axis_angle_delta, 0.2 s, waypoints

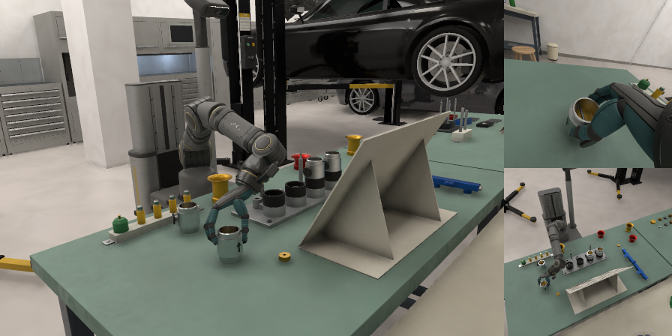R 564 -304 49, 39 -31 -87, -62 -78 0, 46, tips 13 11 105, 18 70 105, 3 70 105. Base. Camera 1139 -804 419, -68 68 -28, 71 70 -4

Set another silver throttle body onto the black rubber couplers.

position: -1.6 0.9 2.5; rotation: 0.00 0.00 1.00 9.0; gripper: 3.1; thumb: 0.3 3.7 -1.2; index: -0.2 -2.4 -0.5; middle: 0.1 -1.7 -0.4
